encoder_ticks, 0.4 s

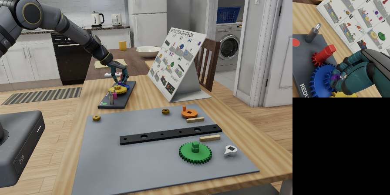R joints -45 45 10 76 -51 41 77, 469 413 52, 0 0 -100, 99 14 0, 9, tips 13 27 104, 20 47 105, 5 50 105. Torso joints 470. Base. Camera 437 -544 363, 15 91 -39, 98 -18 -4
1536,2563,2158,2917,1467,2510,2925,9,13,27,104,20,47,105,5,50,105,470,0,0,2048

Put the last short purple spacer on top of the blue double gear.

1536,2565,2158,2916,1467,2510,2925,12,14,24,104,20,48,105,6,51,105,470,0,0,2048
